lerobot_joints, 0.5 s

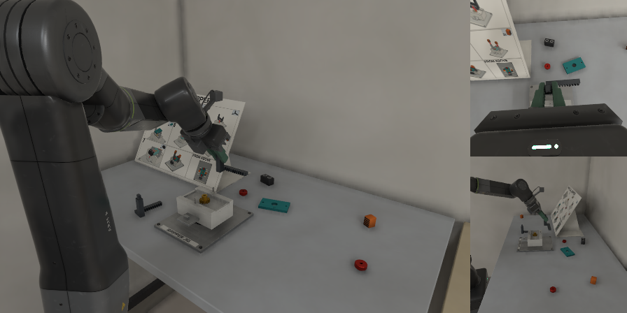R joints -20 9 97 -27 44 46, 549 44 967, 60 -12 -79, -19 -98 0, 13. Torso joints 248. Base. Camera -154 -327 1284, 84 39 -37, 42 -91 0
{"j1.pos": -20.5, "j2.pos": 8.8, "j3.pos": 96.9, "j4.pos": -27.3, "j5.pos": 44.5, "j6.pos": 46.0, "grip.pos": 12, "t1.pos": 248.4, "forward.pos": 0.0, "left.pos": 0.0, "turn_left.pos": 0.0}

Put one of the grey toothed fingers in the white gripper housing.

{"j1.pos": -32.5, "j2.pos": 6.9, "j3.pos": 106.7, "j4.pos": -37.9, "j5.pos": 44.9, "j6.pos": 67.9, "grip.pos": 0, "t1.pos": 248.4, "forward.pos": 0.0, "left.pos": 0.0, "turn_left.pos": 0.0}
